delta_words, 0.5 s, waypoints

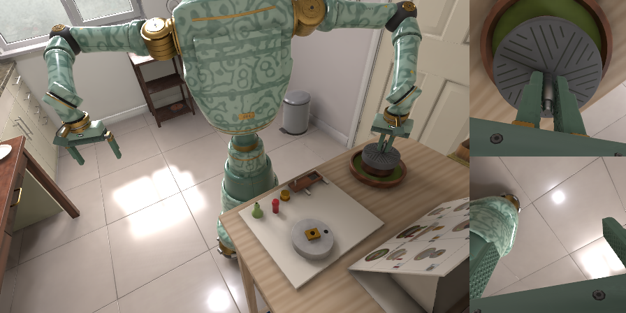R -494 484 604, 0 100 0, -99 0 -13, 110. L 464 622 691, 0 100 1, -85 -1 52, 13. Base. Camera 738, -7 66 75, 99 11 0

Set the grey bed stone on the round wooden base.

R down 1 ccw 1 L down 16 close 13 B500500500
